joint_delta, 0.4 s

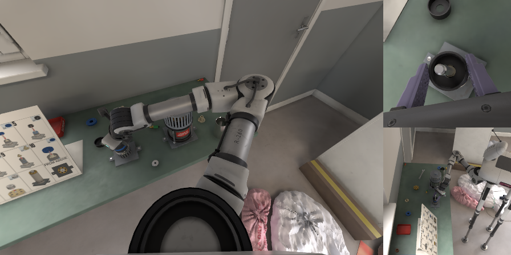R joints 34 100 -94 135 -110 54 46, 577 300 106, 24 51 -83, 90 -43 0, 50. Torso joints 609. Base. Camera 246 -1 595, 63 -1 -77, -2 -100 0

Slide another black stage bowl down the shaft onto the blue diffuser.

R500500500500500500500521 B500500500
